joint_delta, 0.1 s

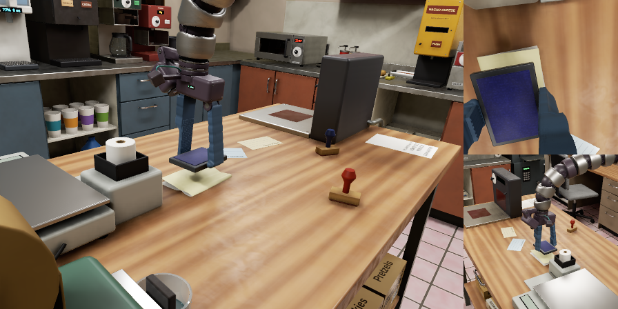R joints 43 28 -8 6 3 22 77, 650 -368 63, 8 -2 -100, 96 -25 8, 78. Torso joints 369. Camera 267 313 361, 34 -87 -36, -92 -39 7

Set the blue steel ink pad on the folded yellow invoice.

R499503501498497500501487
